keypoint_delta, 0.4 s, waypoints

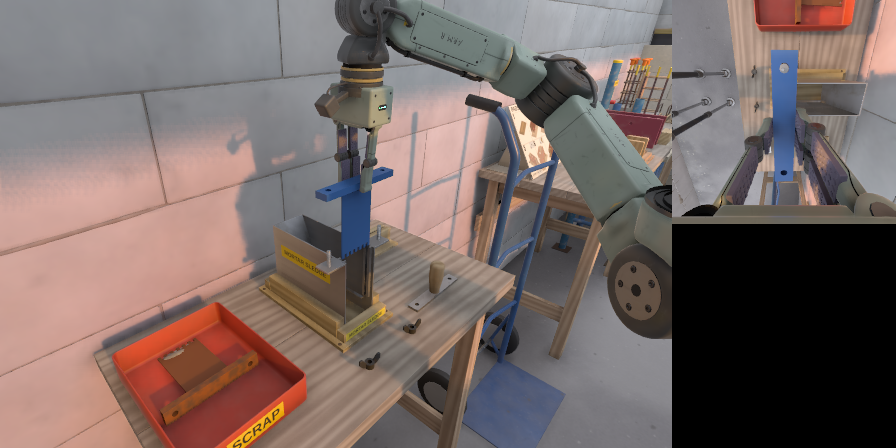R 35 217 602, -2 100 2, -71 -3 71, 25. Base. Camera 527, 0 45 89, 100 0 0

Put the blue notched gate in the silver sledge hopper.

R500566501492500507506501493 B500500500
